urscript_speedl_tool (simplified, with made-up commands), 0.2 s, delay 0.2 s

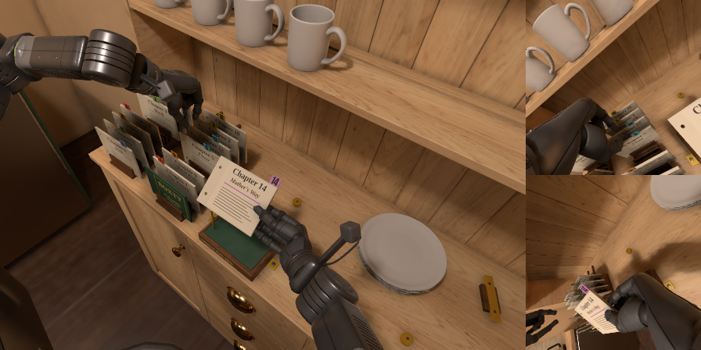R 15 540 372, -76 -3 65, 45 70 56, 0, tips 16 39 124, 22 55 126, 5 53 125, -13 51 121, -28 51 109. L -143 466 559, 6 100 6, -62 9 -78, 5, tips 15 -32 124, 16 -61 126, 6 -43 74, -10 -39 64, -21 -39 58. Base. Camera 726, 2 76 65, 100 -3 0

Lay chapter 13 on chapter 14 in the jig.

right: speedl(in_tool([-0.023, 0.043, -0.027, 0.02, 0.05, 1.04]), a=5)
right: rq_move(255)
right: set_thumb([0.000, 0.000, 0.000])
right: set_index([0.000, 0.000, 0.000])
right: set_middle([0.000, 0.000, 0.000])
right: set_ring([0.000, 0.000, 0.000])
right: set_little([0.000, 0.000, 0.000])
left: speedl(in_tool([-0.191, -0.078, 0.059, -0.01, 0.00, -0.02]), a=5)
left: rq_move(243)
left: set_thumb([0.000, 0.000, 0.000])
left: set_index([0.000, 0.000, 0.000])
left: set_middle([0.000, 0.000, 0.000])
left: set_ring([0.000, 0.000, 0.000])
left: set_little([0.000, 0.000, 0.000])
set_base([0.000, 0.000, 0.00])
